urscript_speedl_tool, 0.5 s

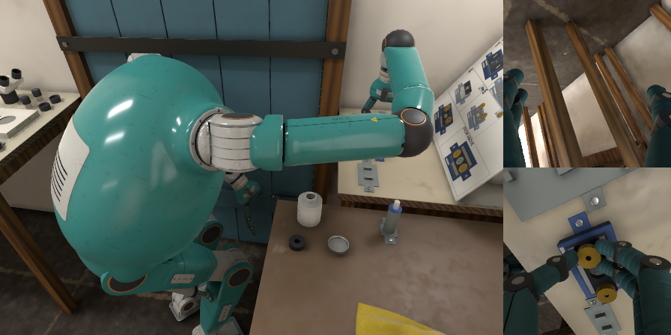R 341 545 845, 0 100 1, 85 1 -52, 17, tips 0 -17 145, 12 16 146, -12 16 147. L 16 896 836, 60 72 -35, 77 -40 50, 126, tips 0 75 145, 12 -74 147, -12 -74 147. Base. Camera 1353, -3 63 78, 100 5 0

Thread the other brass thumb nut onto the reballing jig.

speedl(in_tool([0.003, 0.001, 0.002, 0.00, 0.01, 2.22]), a=5) # right
rq_move(252) # right
set_thumb([0.000, 0.000, 0.000]) # right
set_index([0.000, 0.000, 0.000]) # right
set_middle([0.000, 0.000, 0.000]) # right
speedl(in_tool([0.000, 0.000, 0.000, 0.00, 0.00, 0.00]), a=5) # left
rq_move(0) # left
set_thumb([0.000, 0.000, 0.000]) # left
set_index([0.000, 0.000, 0.000]) # left
set_middle([0.000, 0.000, 0.000]) # left
set_base([0.000, 0.000, 0.000])
